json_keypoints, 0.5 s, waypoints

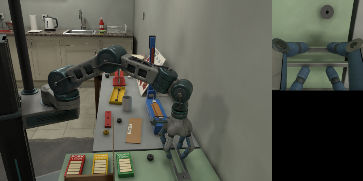R 432 -547 60, 0 0 -100, 92 40 0, 59, tips 0 -39 158, 39 0 158, 0 39 158, -39 0 158. Base. Camera -41 -1092 608, 43 82 -39, 89 -45 3
{"arm": {"points": [431.5, -547.3, 180.2, 395.3, -563.0, 60.1, 467.8, -531.4, 60.2], "thumb": [0.0, -39.3, 157.7], "index": [39.2, 0.0, 157.6], "middle": [0.0, 38.8, 157.7], "ring": [-38.5, 0.0, 158.1]}, "base": [0.0, 0.0, 0.000]}

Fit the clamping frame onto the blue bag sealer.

{"arm": {"points": [479.2, -422.0, 261.8, 449.5, -434.8, 141.8, 508.2, -408.6, 141.7], "thumb": [0.0, -25.5, 153.7], "index": [20.3, 0.0, 151.7], "middle": [0.0, 20.9, 151.8], "ring": [-18.6, 0.0, 151.1]}}
